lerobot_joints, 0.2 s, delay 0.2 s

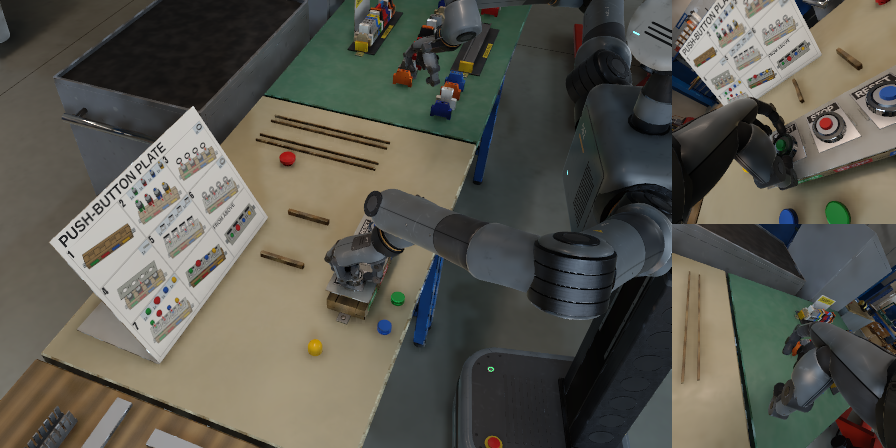R joints 116 121 -110 123 -113 83 -101, 440 -431 153, 1 -1 -100, 57 -82 1, 29, tips 17 15 108, 27 77 109, 6 44 75, -13 40 66. L joints 111 78 -115 116 -111 46 -112, 536 170 65, 1 1 -100, -100 5 -1, 20, tips 17 -21 108, 26 -70 109, 6 -45 63, -14 -42 56. Torso joints 616. Base. Camera 455 949 991, 10 -70 -71, -99 -14 0
{"right_j1.pos": 115.9, "right_j2.pos": 121.1, "right_j3.pos": -109.9, "right_j4.pos": 123.1, "right_j5.pos": -112.7, "right_j6.pos": 83.0, "right_j7.pos": -101.3, "right_grip.pos": 30, "right_thumb_x.pos": 17.0, "right_thumb_y.pos": 15.5, "right_thumb_z.pos": 107.8, "right_index_x.pos": 26.8, "right_index_y.pos": 77.4, "right_index_z.pos": 109.3, "right_middle_x.pos": 5.6, "right_middle_y.pos": 43.6, "right_middle_z.pos": 75.1, "right_ring_x.pos": -13.1, "right_ring_y.pos": 40.5, "right_ring_z.pos": 66.3, "left_j1.pos": 111.3, "left_j2.pos": 77.7, "left_j3.pos": -115.4, "left_j4.pos": 115.6, "left_j5.pos": -110.5, "left_j6.pos": 45.7, "left_j7.pos": -111.7, "left_grip.pos": 21, "left_thumb_x.pos": 16.7, "left_thumb_y.pos": -20.7, "left_thumb_z.pos": 108.2, "left_index_x.pos": 26.0, "left_index_y.pos": -69.7, "left_index_z.pos": 109.2, "left_middle_x.pos": 5.6, "left_middle_y.pos": -44.7, "left_middle_z.pos": 63.0, "left_ring_x.pos": -13.5, "left_ring_y.pos": -42.3, "left_ring_z.pos": 56.4, "t1.pos": 615.8, "forward.pos": 0.0, "left.pos": 0.0, "turn_left.pos": 0.0}

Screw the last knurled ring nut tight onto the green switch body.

{"right_j1.pos": 115.9, "right_j2.pos": 120.9, "right_j3.pos": -109.9, "right_j4.pos": 123.1, "right_j5.pos": -112.7, "right_j6.pos": 83.1, "right_j7.pos": -101.2, "right_grip.pos": 29, "right_thumb_x.pos": 16.5, "right_thumb_y.pos": 15.6, "right_thumb_z.pos": 107.5, "right_index_x.pos": 26.2, "right_index_y.pos": 77.5, "right_index_z.pos": 109.2, "right_middle_x.pos": 5.6, "right_middle_y.pos": 43.3, "right_middle_z.pos": 74.8, "right_ring_x.pos": -13.2, "right_ring_y.pos": 40.5, "right_ring_z.pos": 66.4, "left_j1.pos": 111.2, "left_j2.pos": 77.5, "left_j3.pos": -115.2, "left_j4.pos": 115.8, "left_j5.pos": -111.6, "left_j6.pos": 47.4, "left_j7.pos": -107.7, "left_grip.pos": 21, "left_thumb_x.pos": 16.7, "left_thumb_y.pos": -19.7, "left_thumb_z.pos": 108.2, "left_index_x.pos": 26.0, "left_index_y.pos": -70.2, "left_index_z.pos": 109.7, "left_middle_x.pos": 5.6, "left_middle_y.pos": -44.2, "left_middle_z.pos": 63.7, "left_ring_x.pos": -13.4, "left_ring_y.pos": -42.4, "left_ring_z.pos": 56.3, "t1.pos": 615.8, "forward.pos": 0.0, "left.pos": 0.0, "turn_left.pos": 0.0}
